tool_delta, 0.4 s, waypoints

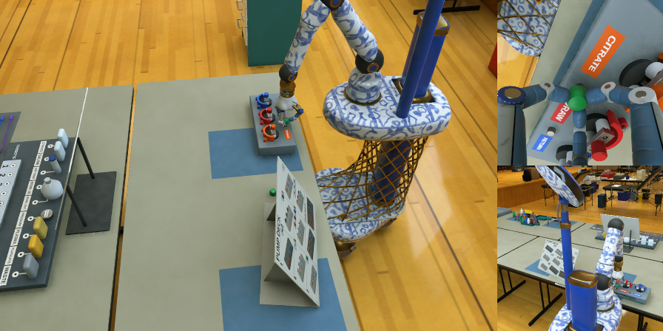R 140 1288 1479, -1 100 0, -99 -1 -11, 22, tips 0 -22 131, 15 8 132, -15 8 132. Base. Camera 2166, -1 73 69, 100 1 0

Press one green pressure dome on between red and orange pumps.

R502502510501500500485t500510494i485492489m515492489
